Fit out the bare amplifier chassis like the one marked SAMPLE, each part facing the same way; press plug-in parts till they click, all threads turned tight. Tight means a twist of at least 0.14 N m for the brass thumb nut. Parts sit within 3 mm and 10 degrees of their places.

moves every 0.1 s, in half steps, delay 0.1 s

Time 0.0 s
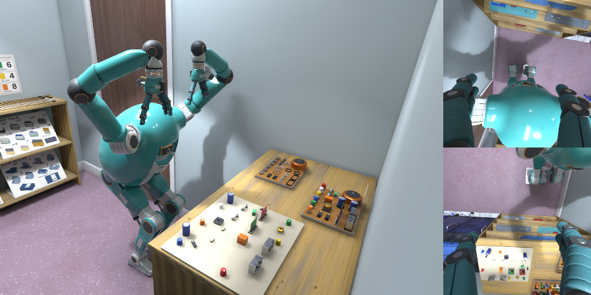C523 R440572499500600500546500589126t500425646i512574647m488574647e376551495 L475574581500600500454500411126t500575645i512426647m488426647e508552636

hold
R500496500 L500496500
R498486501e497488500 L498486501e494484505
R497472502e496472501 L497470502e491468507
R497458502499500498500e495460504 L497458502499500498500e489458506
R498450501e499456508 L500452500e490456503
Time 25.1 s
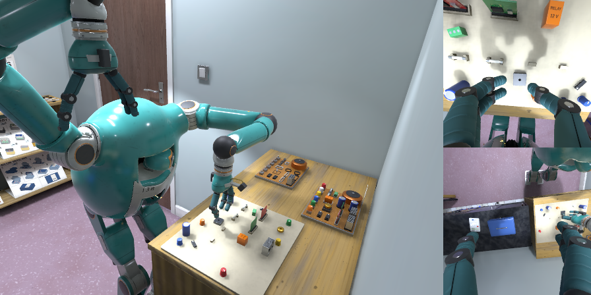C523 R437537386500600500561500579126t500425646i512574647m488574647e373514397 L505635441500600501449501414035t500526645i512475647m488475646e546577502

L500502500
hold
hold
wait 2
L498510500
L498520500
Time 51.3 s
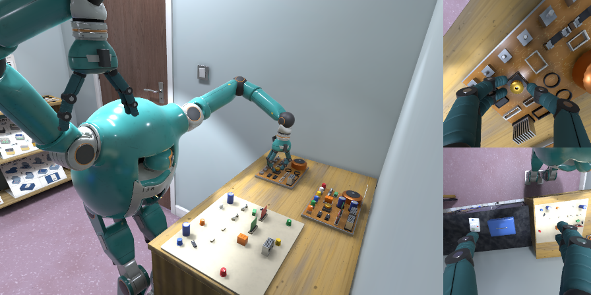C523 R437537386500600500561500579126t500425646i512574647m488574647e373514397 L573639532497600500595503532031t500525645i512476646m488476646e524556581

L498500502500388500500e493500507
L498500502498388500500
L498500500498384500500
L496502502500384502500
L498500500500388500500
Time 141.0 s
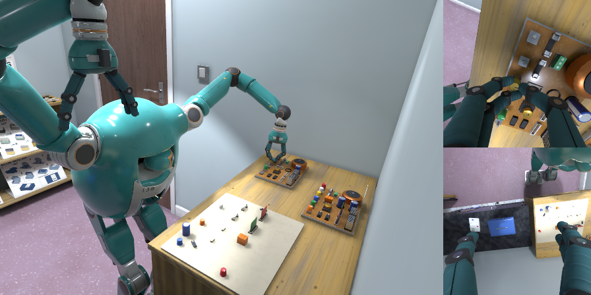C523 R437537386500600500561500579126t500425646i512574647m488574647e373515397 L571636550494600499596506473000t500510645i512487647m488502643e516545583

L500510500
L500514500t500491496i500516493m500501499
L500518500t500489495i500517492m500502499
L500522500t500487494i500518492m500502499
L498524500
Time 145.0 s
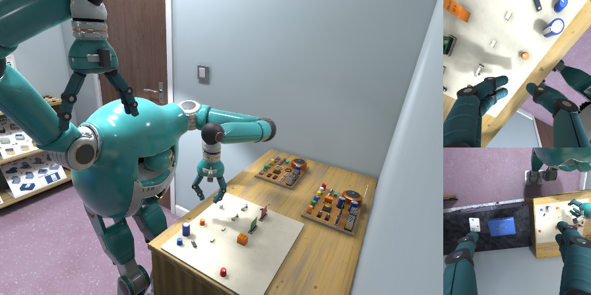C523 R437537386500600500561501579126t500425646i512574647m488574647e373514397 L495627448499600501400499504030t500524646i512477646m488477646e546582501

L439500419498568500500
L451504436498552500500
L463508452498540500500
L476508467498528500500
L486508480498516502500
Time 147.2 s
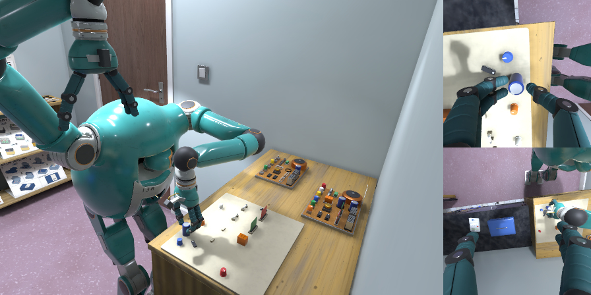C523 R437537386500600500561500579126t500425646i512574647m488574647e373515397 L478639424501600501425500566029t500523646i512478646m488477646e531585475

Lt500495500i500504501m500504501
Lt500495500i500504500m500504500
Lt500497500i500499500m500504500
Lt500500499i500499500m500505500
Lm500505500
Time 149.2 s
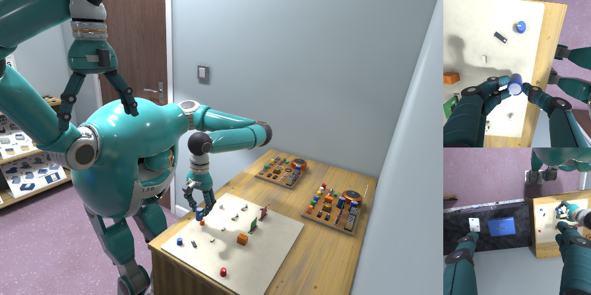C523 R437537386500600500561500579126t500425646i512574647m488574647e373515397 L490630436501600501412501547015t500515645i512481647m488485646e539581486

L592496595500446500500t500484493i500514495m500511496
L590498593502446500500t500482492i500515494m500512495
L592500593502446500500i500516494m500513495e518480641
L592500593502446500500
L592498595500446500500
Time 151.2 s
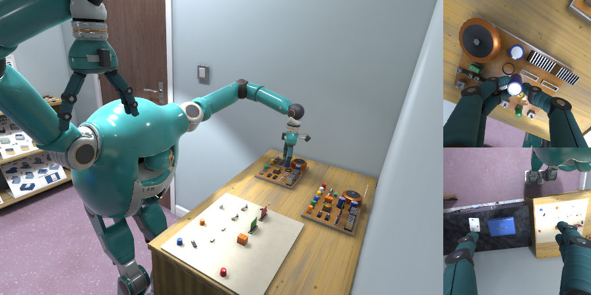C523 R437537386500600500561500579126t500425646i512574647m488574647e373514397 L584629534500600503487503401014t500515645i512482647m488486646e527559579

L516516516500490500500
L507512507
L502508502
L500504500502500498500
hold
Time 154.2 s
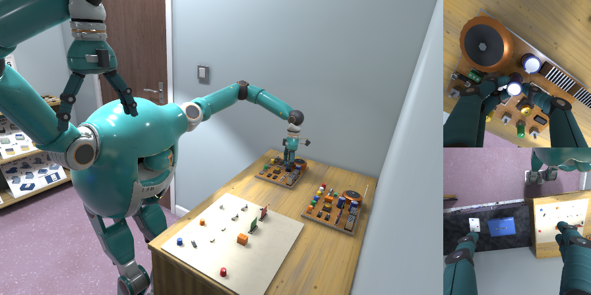C523 R437537385500600500561500579126t500425646i512574647m488574647e373514397 L587637537502600502495502400014t500514645i512481646m488485646e528560579

Lt500503500i500496500m500496500
Lt500506500i500495500m500494500
Lt500506500i500495500m500493500
Li500498500
L500498500i500502500m500498500
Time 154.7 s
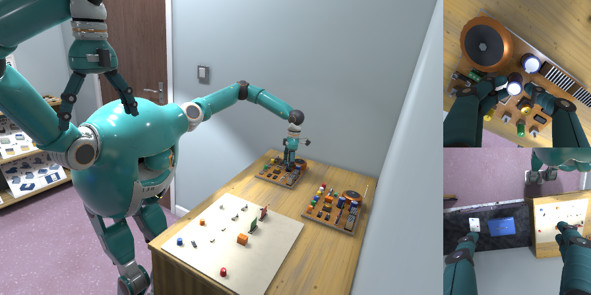C523 R437537386500600500561500579126t500425646i512574647m488574647e373514397 L587637537502600502495502400025t500520645i512476646m488480646e528560579

L500486500
L500472498m500500501
L495452489500496500500t500501501
L487438474500492500500t500497501i500503501m500503501
L469444440498482500500i500504500m500505500
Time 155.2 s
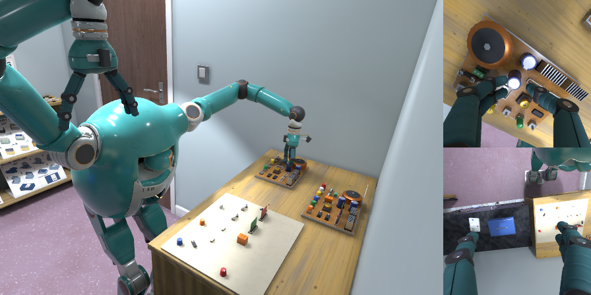C523 R437537386500600500561500579126t500425646i512574647m488574647e373514397 L586631536502600502496502400030t500523645i512477646m488477647e527559579

L452462408498474500500t500495500i500505500m500505500
L446484391500470502500t500495500i500506500m500506500
L444498387500468502500t500496499i500503499m500502499
L442506387498468500500t500490497i500507498m500507498
L442506387498468500500t500497499i500502499m500503499e545536443
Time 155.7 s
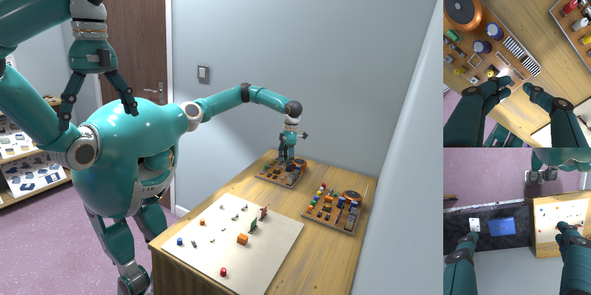C523 R437537386500600500561500579126t500425646i512574647m488574647e373514397 L574622512502600502519501402018t500518646i512483647m488483647e533563574

L442506387498468502500t500493498i500505499m500506499e546534429
L442506387498468502500t500504501i500499501m500499501
L442508389500468500500m500498501
L442508389500468500500t500505502
L442506387498468502500
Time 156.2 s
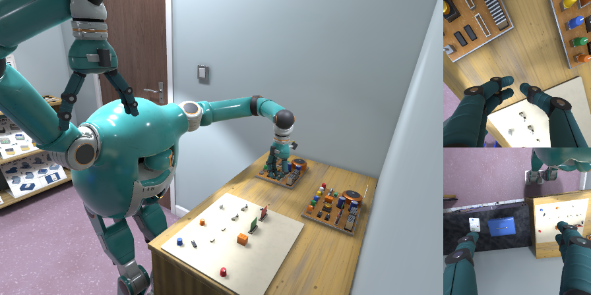C523 R437537386500600500561500579126t500425646i512574647m488574647e373514397 L559624481502600501547500412011t500514644i512486646m488486646e546573554

L442506389498466502500
L442506389498466500500
L444506391498468500500
L449508400500472500500
L456508412500476500500
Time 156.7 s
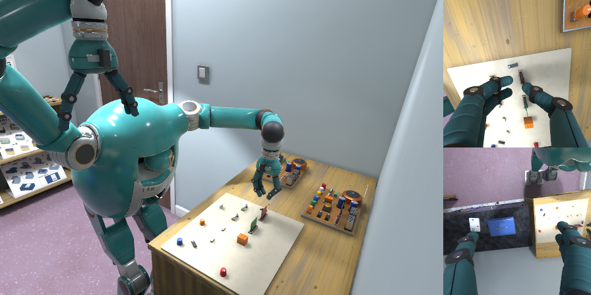C523 R437537386500600500561500579126t500425646i512574647m488574647e373514397 L543625451501600501572500430015t500517646i512485646m488485646e550580523

L464510431498480500500
L472510448498486500500
L482510466498490500500
L490510479498494500500
L495510489
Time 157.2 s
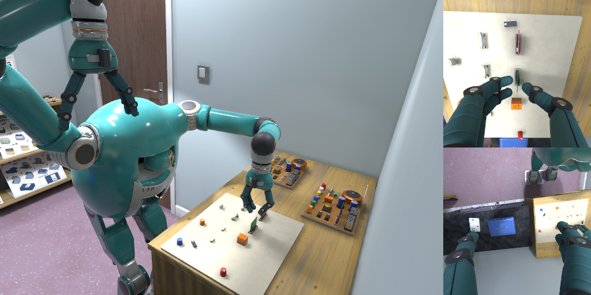C523 R437537386500600500561500579126t500425646i512574647m488574647e373514397 L534628433501600501582499443015t500517646i512485646m488485646e547583505

L496508496
hold
hold
hold
L502500500500498500500
hold
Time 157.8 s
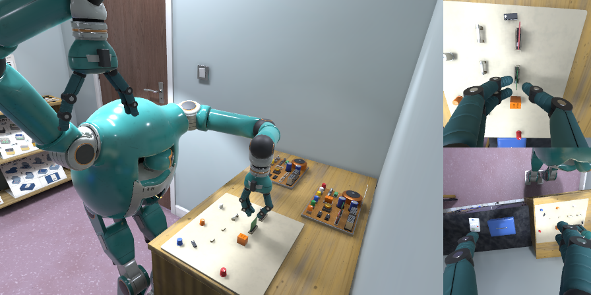C523 R437537386500600500561500579126t500425646i512574647m488574647e373514397 L533630432501600500583499444015t500517646i512485646m488485646e547583504

hold
hold
L500510500500500502500
L500520502
L498526502502500502500
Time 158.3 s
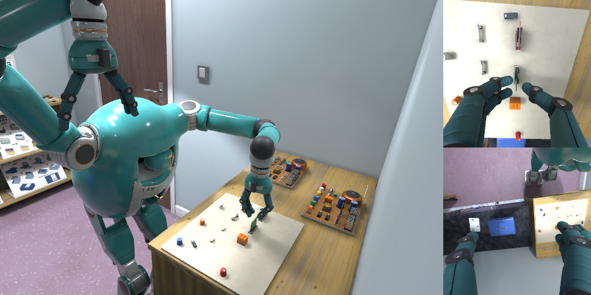C523 R437537386500600500561500579126t500425646i512574647m488574647e373514397 L534631432501600501583500445015t500517646i512485646m488485646e547584504

L498526500
L500522500
L500514500
L500508500
L500506500t500495500i500503500m500504500
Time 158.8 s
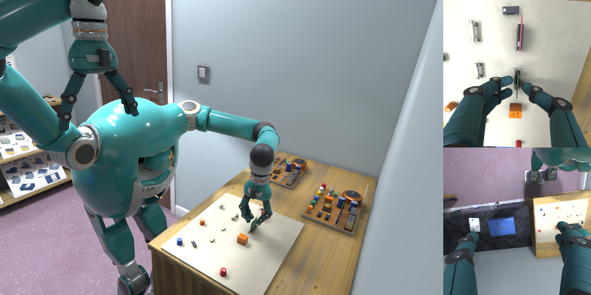C523 R437537386500600500561500579126t500425646i512574647m488574647e373514397 L533636432500600501583501445015t500517646i512485646m488485646e547587504

L500504500i500504500
Lt500494500i500504500m500505500
Lt500494500i500504500m500505500
Lt500495500i500504500m500505500
Lt500495500i500504500m500505500
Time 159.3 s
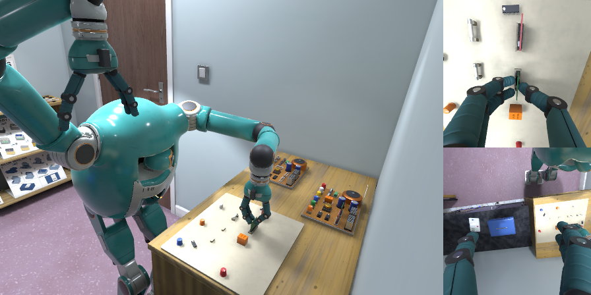C523 R437537386500600500561500579126t500425646i512574647m488574647e373514397 L533637432500600501583501445003t500510646i512489646m488490647e547587504

Lt500496500i500505500m500505500
Lt500499500i500505500m500500499
Lt500492496i500505498m500506497
Lt500484491i500510494m500511494
Lt500478487i500514492m500517492
L500498500
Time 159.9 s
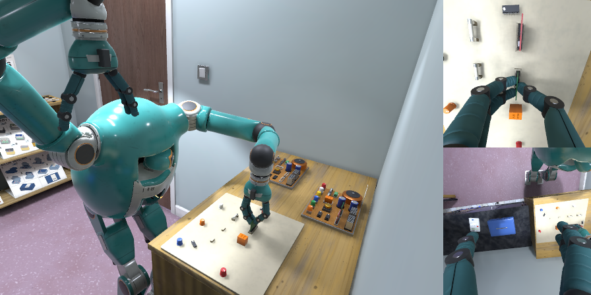C523 R437537386500600500561500579126t500425646i512574647m488574647e373514397 L533637432500600501583501445000t500507646i512493647m488493646e547587504

L500486500
L500470500
L505448509
L511434523500500502500
L530440556e516454558
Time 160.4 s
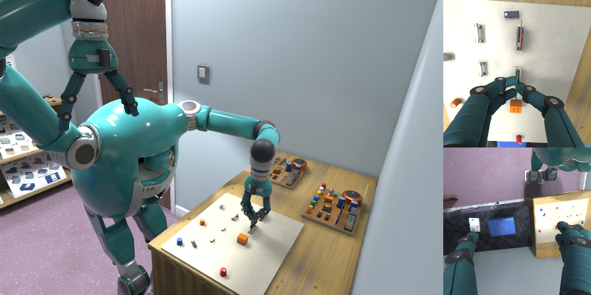C523 R437537386500600500561500579126t500425646i512574647m488574647e373514397 L534631433500600501583501445000t500506645i512493646m488493646e547584504

L550458590e517446595
L560482609502500502500e513466616
L562500614e503484613
L559512615504500502500
L561508616504500502500
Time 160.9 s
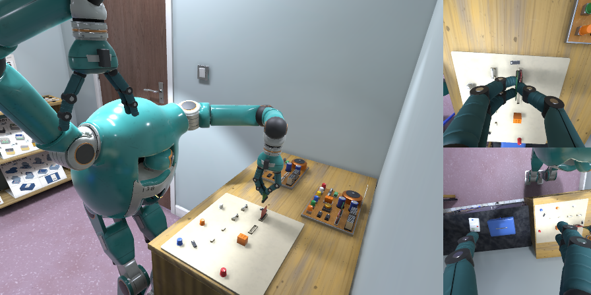C523 R437537386500600500561500579126t500425646i512574647m488574647e373514397 L546622456498600501583502445000t500506645i512493646m488493646e550575529

L561512616
L562510614502500502500
L560510613
L562510614502502502500
L561510616504500502500
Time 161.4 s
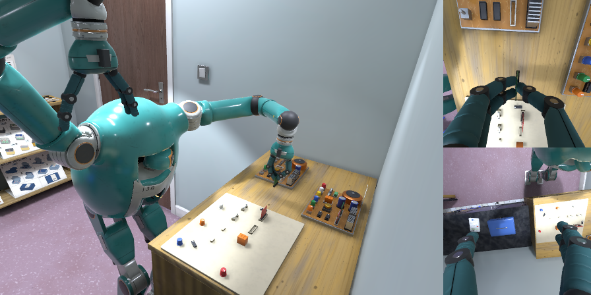C523 R437537386500600500561500579126t500425646i512574647m488574647e373514397 L563624488496600503583505445000t500506645i512493646m488493646e544571557

L560510613
L555510603502500500500
L546512590
L538512571502500500500
L530512554
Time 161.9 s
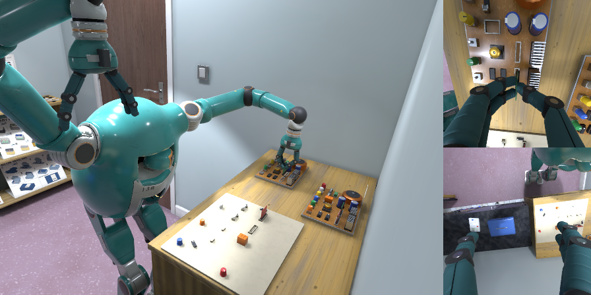C523 R437537386500600500561500579126t500425646i512574647m488574647e373514397 L578627517494600504583507445000t500506645i512493646m488493646e535565572

L518512534
L512512521502500500500
L507510511
L502508504
hold
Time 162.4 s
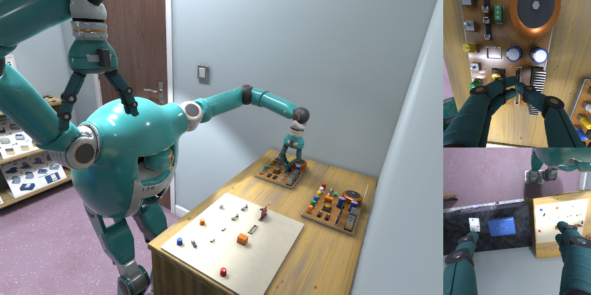C523 R437537386500600500561500579126t500425646i512574647m488574647e373514397 L583630526494600505583508445000t500506645i512493646m488493646e533564574

L500500500
Lt500481490i500515493
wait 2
L500504500498502500500
L502508500498504500500
L502510502
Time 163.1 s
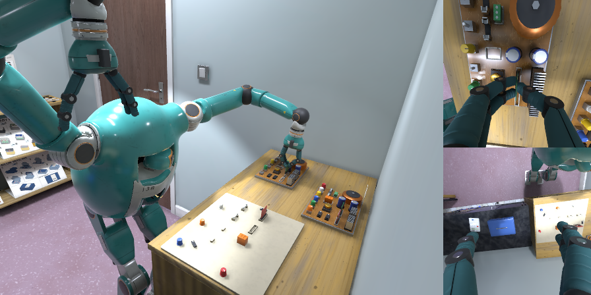C523 R437537386500600500561500579126t500425646i512574647m488574647e373514397 L583631526494600505583508444000t500506645i512493646m488493646e533564574

L502510500
L500510500
L500508500
L500508500
L500510500
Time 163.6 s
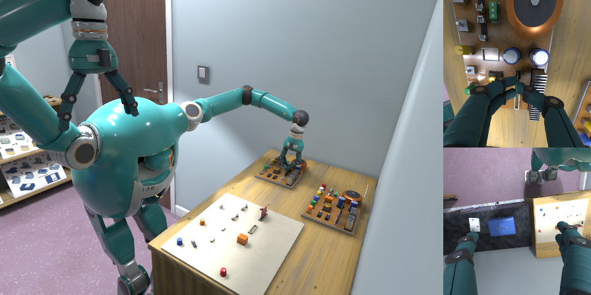C523 R437537386500600500561500579126t500425646i512574647m488574647e373514397 L583633526494600505582507443000t500506645i512493646m488493646e533565574

L500510502
L500512502
L500514500500500500500
L500516500
L500516502
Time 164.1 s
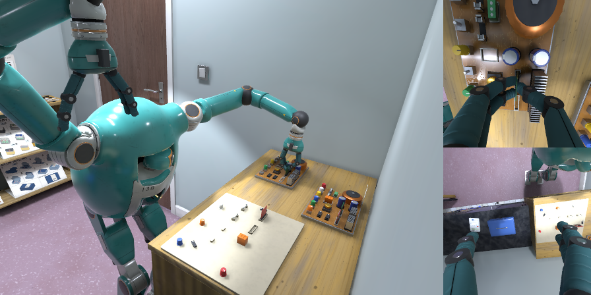C523 R437537386500600500561500579126t500425646i512574647m488574647e373514397 L583634526495600504582507443000t500506645i512493646m488493646e533565574

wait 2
L500508500t500490496i500508497m500508497
L500504500t500499500i500501500m500501500
L500502500t500502500i500499500m500499500
L500500500t500503500i500497500m500497500
Lt500503499i500496499m500496499
Lt500508500i500492500m500493500
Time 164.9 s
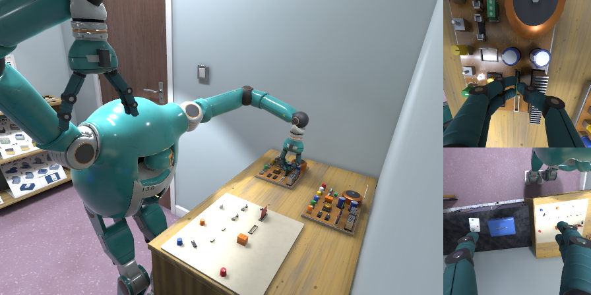C523 R437537386500600500561500579126t500425646i512574647m488574647e373514397 L583635526494600505582507443000t500508646i512491646m488491646e534565574

Lt500508500i500494500
Li500496501
L500498500
L498488498
L495474491500496500500
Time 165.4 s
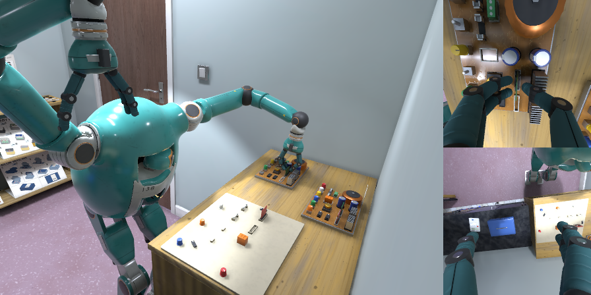C523 R437537386500600500561500579126t500425646i512574647m488574647e373514397 L583635526494600505582507443015t500517645i512484647m488485646e534565574

L483466470500488498500
L470466446500478498500t500504500i500496500m500496500
L455476418500466498500t500506500i500494500m500494500
L443488397500458498500
L438498386500454498500e534524448
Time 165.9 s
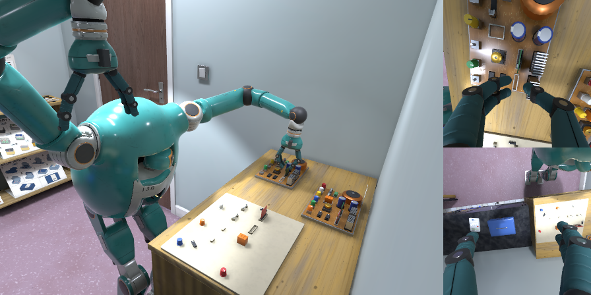C523 R437537386500600500561500579126t500425646i512574647m488574647e373514397 L577628515495600504590506457021t500520645i512482647m488482646e535565572

L438504386500452498500
L438504388500452498500
L438504388500454498500
L438504388500454498500
L438506388500452498500
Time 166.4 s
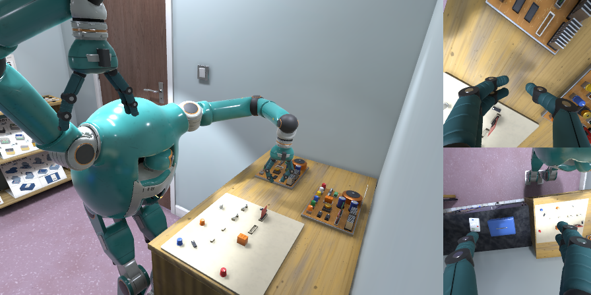C523 R437537386500600500561500579126t500425646i512574647m488574647e373514397 L560628484497600503600503499027t500523645i512478647m488479647e545573554

L438506388500452498500e522520398
L438504388498452498500
L438504388498452498500
L438506388498454498500
L438504388498454498500
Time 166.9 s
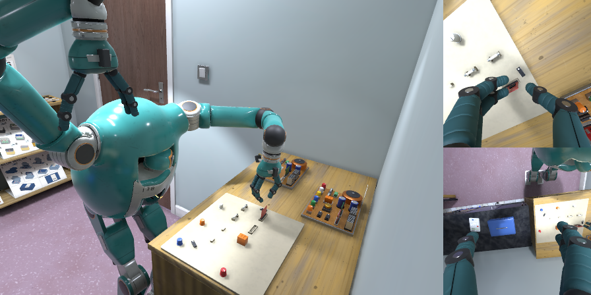C523 R437537386500600500561500579126t500425646i512574647m488574647e373514397 L543629453498600502591500542027t500523645i512478647m488479647e550579526

L440504390498454498500
L445506401498458498500
L451508414498464498500
L462508431498470500500
L472510448498478500500
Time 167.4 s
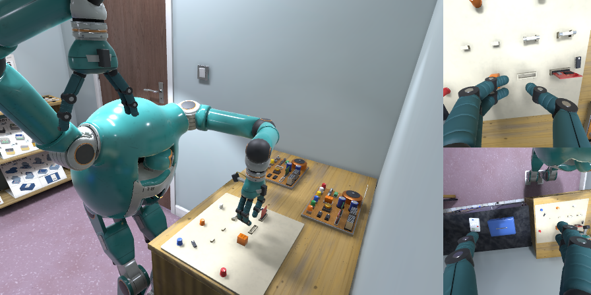C523 R437537386500600500561500579126t500425646i512574647m488574647e373514397 L528631425500600502567499574027t500523645i512478647m488479647e544582496

L482510466498486500500
L488510479498490500500
L493508489
L498506496
L500504500
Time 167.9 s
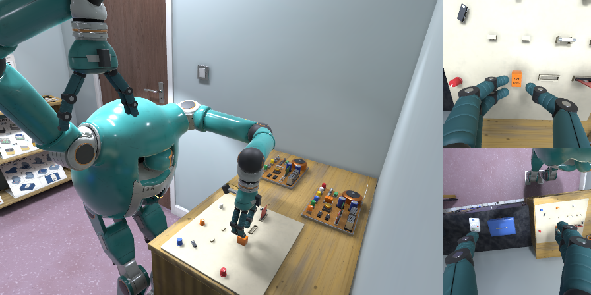C523 R437537386500600500561500579126t500425646i512574647m488574647e373514397 L523633416500600501556499583027t500523645i512478647m488479647e540583488

hold
hold
hold
hold
L500510500
L500520500502498500500
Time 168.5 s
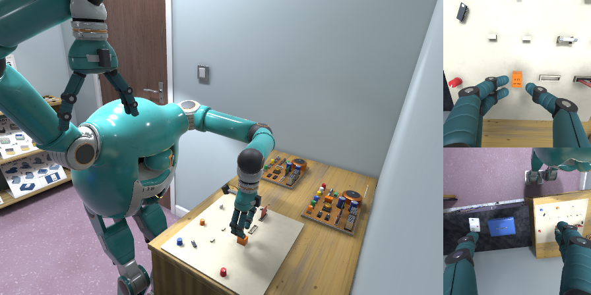C523 R437537386500600500561500579126t500425646i512574647m488574647e373514397 L523634416500600501556499583027t500523645i512478647m488479647e540583488

L500526500
L500524500
L500520500
L500514498
L500510500
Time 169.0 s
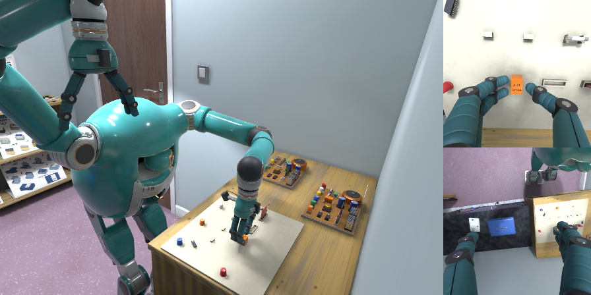C523 R437537386500600500561500579126t500425646i512574647m488574647e373514397 L523640416500600502556499583027t500523645i512478647m488479647e540586488

L500506500t500496500i500505500m500504500
Lt500495500m500505500
Lt500495500i500505500
Lt500495500i500506500m500505500
Lt500495500i500506500m500505500
